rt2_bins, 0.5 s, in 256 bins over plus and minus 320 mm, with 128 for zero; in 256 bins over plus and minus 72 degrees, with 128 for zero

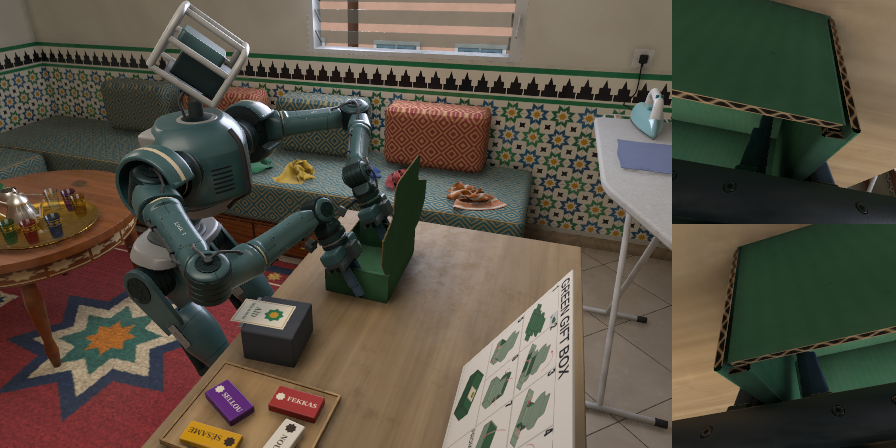R 510 -111 28, 50 -1 -87, 3 100 1, 24. L 515 118 28, 48 -1 -88, 3 100 0, 24. Base. Camera 837 -1051 725, -34 82 -47, 93 37 -2

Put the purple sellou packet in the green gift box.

0 117 125 157 128 137 129 110 116 132 158 124 135 129 110 128 128 128
